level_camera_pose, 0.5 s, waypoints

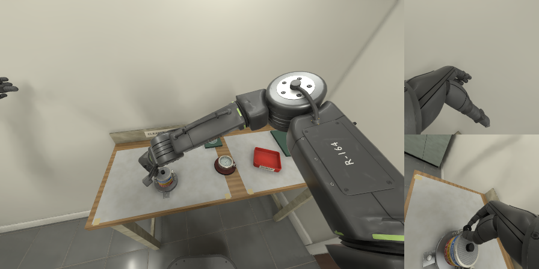R -177 435 257, 0 100 1, -87 0 50, 6, tips 13 26 105, 13 52 106, 6 37 60, -8 34 54, -18 34 48. L -513 152 348, 55 22 81, 83 -3 -56, 81, tips 13 10 103, 18 -89 104, 3 -90 105, -11 -90 102, -24 -88 86. Base. Camera 518, 0 69 72, 100 0 0
R456609314500600501413500550006t500500500i500500500m500500500r500500500l500500500 L372538337555522581583497444081t500500500i500500500m500500500r500500500l500500500 B500500500

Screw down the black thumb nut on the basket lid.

R456609314500600500414500551006t488501500i512499500m500500499l501500499
